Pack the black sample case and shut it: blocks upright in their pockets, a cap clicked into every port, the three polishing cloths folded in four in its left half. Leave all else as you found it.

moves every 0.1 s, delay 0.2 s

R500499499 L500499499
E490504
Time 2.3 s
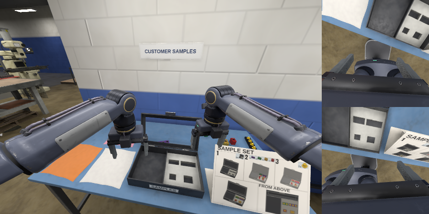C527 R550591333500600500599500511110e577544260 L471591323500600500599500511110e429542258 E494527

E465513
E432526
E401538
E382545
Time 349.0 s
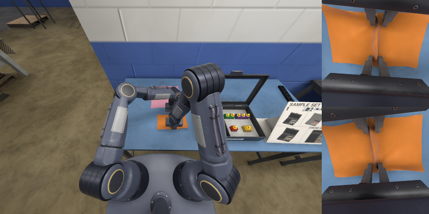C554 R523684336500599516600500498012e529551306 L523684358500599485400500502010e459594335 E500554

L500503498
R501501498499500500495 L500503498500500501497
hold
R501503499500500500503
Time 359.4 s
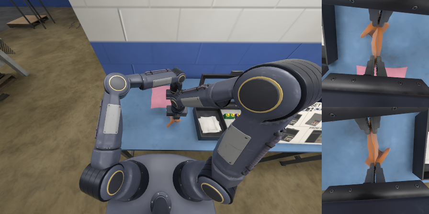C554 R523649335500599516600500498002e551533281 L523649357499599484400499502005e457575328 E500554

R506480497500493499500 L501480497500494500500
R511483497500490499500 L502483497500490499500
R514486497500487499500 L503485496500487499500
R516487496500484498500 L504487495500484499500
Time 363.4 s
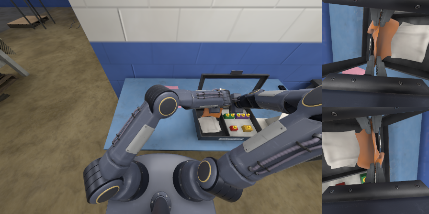C554 R603646355485588546501454589002e587540277 L581646355516587546499547411005e501568304 E500554

hold
hold
hold
hold
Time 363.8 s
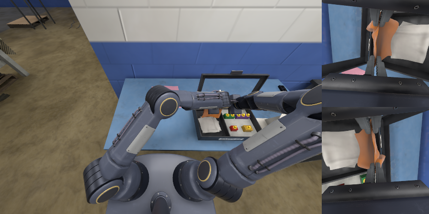C554 R603647355485587546501453588002e587540278 L581647355516587546499547412005e502568304 E500554

hold
L498499499
hold
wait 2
R499500500 L498499500
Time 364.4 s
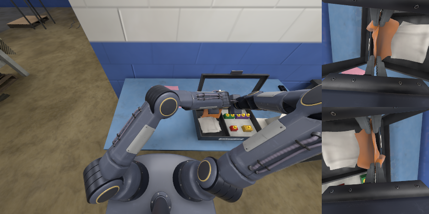C554 R603647355484587546501453588002e587540278 L581647355516587546499547412005e501568304 E500554

R499501502501499501500 L498500501500499501500
R500503504501498502500 L499502502500498502500
R500505505500498502500 L499504503500498503500
R499507506500498503500 L498505504501498504500
R499508505500498503500 L498505503501498504500
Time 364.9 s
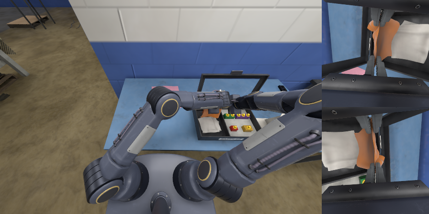C554 R603649357481587546500453588002e589542280 L581648356513588546500547412005e503571304 E500554

R500507502501498502500e505507511 L499505501500498503500
R499506499501498501500 L499506499
R499505496500499501500 L498506495
R499505493 L498505492500499500500
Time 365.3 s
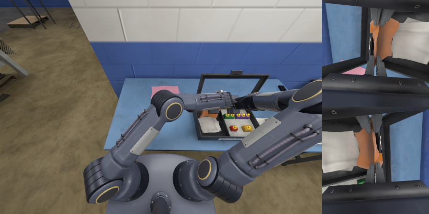C554 R603653358476586546499453588002e591545284 L581652357508588547500547412005e506574304 E500554

R499504490499500500500 L499503490
R499503489 L499503489499500500500
R499503488499500499500 L498503488
R499503488499500499500 L498503488498500500500
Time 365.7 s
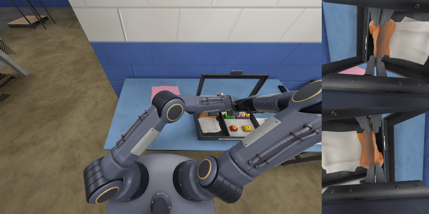C554 R603655354476586545500454589002e592545283 L580654353508588546501546411005e506573303 E500554

R500503488498501499500 L499504488498500499500
R500504488 L499505488498501499500
R499505488499500499500 L498505488
R499504488498500499500 L498505488499501499500
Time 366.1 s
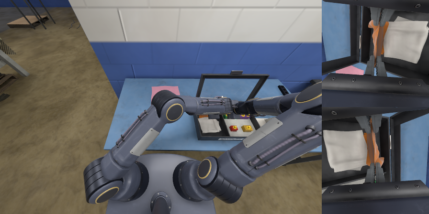C554 R603657349477587543500456590002e592544282 L580656348509590544500544410005e506572302 E500554

R499505488498501499500e503500496 L499505489498500499500
R499506488498501499500e505501496 L499506489497500500500
R500506488498501499500e504501497 L499507489497501500500
R499505490498500499500e503501498 L498507490498501499500
